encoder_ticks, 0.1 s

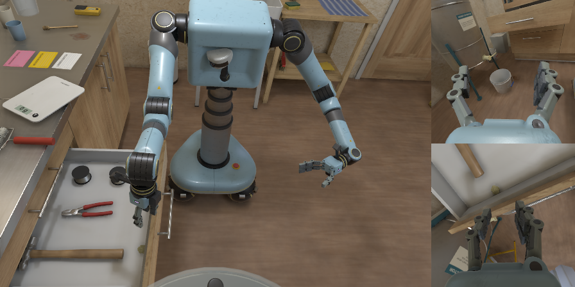R joints 68 1 52 -4 -108 -67, 689 -264 750, 5 -7 -100, -91 42 -7, 43. L joints 2 42 72 -43 74 -126, 443 351 647, 47 -88 -7, -86 -43 -28, 104. Torso joints 252. Camera 1147 -126 1550, -69 8 -72, 3 100 8
2819,2056,2639,2006,825,1286,43,2068,2524,2872,1553,2892,612,104,252

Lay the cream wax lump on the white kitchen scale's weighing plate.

2845,2101,2591,2049,851,1086,43,2068,2524,2873,1553,2892,612,104,252
